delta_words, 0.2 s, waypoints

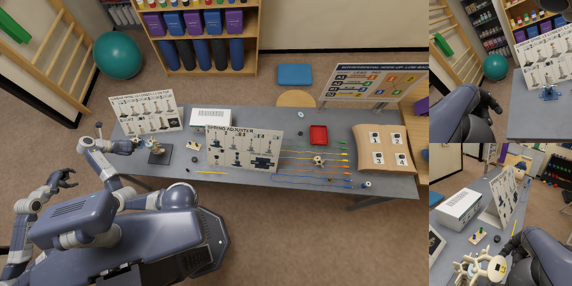R -574 998 452, 4 93 37, 99 0 -12, 23, tips 15 20 125, 15 73 125, 7 44 63, -10 43 56, -22 42 51. L -844 961 270, 19 95 24, 31 17 -94, 30, tips 15 -16 124, 15 -78 125, 7 -43 74, -10 -40 66, -21 -39 59. Base. Camera 1305, -12 91 40, 99 14 0

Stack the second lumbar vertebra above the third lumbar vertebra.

R right 14 down 1 away 20 tipaway 0 close 15t501518496i503482496r500500500l500500500 L right 0 open 1t500500500m500500500r500500500l500500500 B500500500
